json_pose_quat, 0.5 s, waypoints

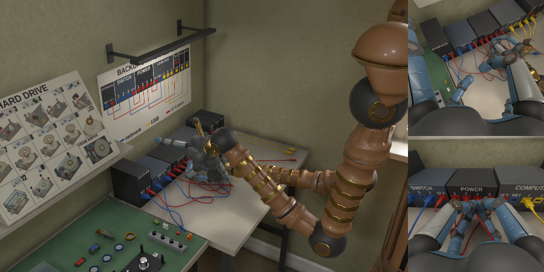R 794 -43 59, 98 5 -19, -10 -71 -70, 0, tips 0 -7 178, 9 0 174, -1 13 176, -11 0 174. L 664 145 223, 65 -36 -67, 8 -85 53, 24, tips 0 22 163, 146 0 157, 0 -22 163, -146 0 157. Base. Camera -12 1165 1011, 46 -74 -49, -85 -52 0
{"right": {"position": [0.794, -0.043, 0.059], "rotation": [0.261, -0.719, 0.281, -0.580], "gripper": 0.000, "thumb": [0.000, -0.007, 0.178], "index": [0.009, 0.000, 0.174], "middle": [-0.001, 0.013, 0.176], "ring": [-0.011, 0.000, 0.174]}, "left": {"position": [0.664, 0.145, 0.223], "rotation": [0.245, 0.904, 0.130, 0.325], "gripper": 0.024, "thumb": [0.000, 0.022, 0.163], "index": [0.146, 0.000, 0.157], "middle": [0.000, -0.022, 0.163], "ring": [-0.146, 0.000, 0.157]}, "base": [0.000, 0.000, 0.000]}

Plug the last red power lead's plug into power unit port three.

{"right": {"position": [0.808, -0.044, 0.058], "rotation": [0.262, -0.719, 0.280, -0.579], "thumb": [0.000, 0.007, 0.168], "index": [-0.005, 0.000, 0.164], "middle": [0.000, -0.007, 0.164], "ring": [0.005, 0.000, 0.164]}, "left": {"gripper": 0.025, "middle": [0.000, -0.023, 0.162], "ring": [-0.145, 0.000, 0.158]}}
